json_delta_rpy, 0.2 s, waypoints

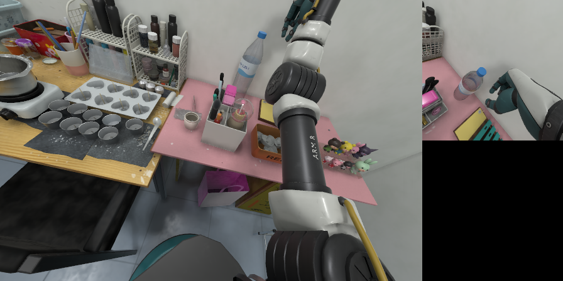R 533 -638 324, 4 0 -100, 91 -42 4, 6, tips 15 32 125, 15 62 126, 6 43 74, -9 40 66, -21 39 59. Base. Head -38 36. Camera 230 -58 429, 39 -49 -78, -57 -79 21

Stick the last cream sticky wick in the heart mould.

{"arm": {"position": {"x": -18.4, "y": -32.0, "z": -40.0}, "rotation": {"roll": 0.4, "pitch": 0.5, "yaw": -1.5}, "thumb": {"thumb_x": 0.0, "thumb_y": 0.1, "thumb_z": 0.0}, "index": {"index_x": -0.1, "index_y": 0.0, "index_z": 0.0}, "middle": {"middle_x": -0.1, "middle_y": 0.0, "middle_z": -0.6}, "ring": {"ring_x": 0.0, "ring_y": 0.1, "ring_z": -0.5}, "little": {"little_x": 0.1, "little_y": 0.0, "little_z": 0.1}}, "base": {"forward": 0.0, "left": 0.1, "turn_left": 0.0}}
